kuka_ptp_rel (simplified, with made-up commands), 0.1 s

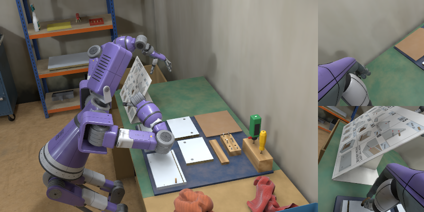R joints 106 11 -69 128 56 -87 44, 351 139 905, 3 5 -100, 45 89 6, 0, tips 15 36 124, 17 55 126, 7 44 66, -10 42 59. L joints 27 116 28 102 106 -68 24, 503 364 1088, 0 0 -100, -100 1 0, 96, tips 15 12 123, 21 -106 124, 4 -106 125, -13 -107 122. Torso joints 297. Base. Camera 136 -1660 1999, 14 86 -49, 98 -20 -6

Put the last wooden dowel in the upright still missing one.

; hold
